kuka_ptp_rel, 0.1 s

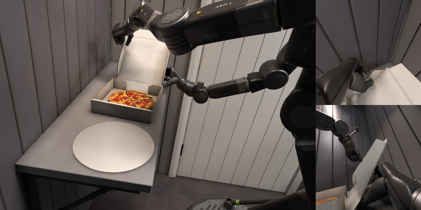R joints 18 4 -35 50 21 43 38, 556 -13 859, 68 71 -18, 58 -37 72, 67, tips 15 -9 124, 15 103 125, 6 44 74, -10 40 66, -21 39 60. L joints 64 7 -58 50 26 -52 82, 716 30 979, 25 -47 -85, -89 -46 -1, 4, tips 15 -35 124, 15 -63 125, 7 -45 66, -9 -41 59, -22 -41 53. Torso joints 385. Base. Camera -22 789 1248, 50 -73 -47, -78 -61 12

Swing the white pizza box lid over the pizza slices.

R: GRIP(68.3)
R: SET_index({index_x -0.2, index_y 1.0, index_z -0.6})
L: PTP_REL {A1 -0.20, A2 1.24, A3 0.24, A4 2.13, A5 0.23, A6 -1.07, A7 0.02}
L: GRIP(6.0)
L: SET_thumb({thumb_x 0.0, thumb_y 1.4, thumb_z 0.2})
L: SET_middle({middle_x 0.0, middle_y 0.8, middle_z 1.0})
L: SET_ring({ring_x -0.5, ring_y -0.4, ring_z 1.3})
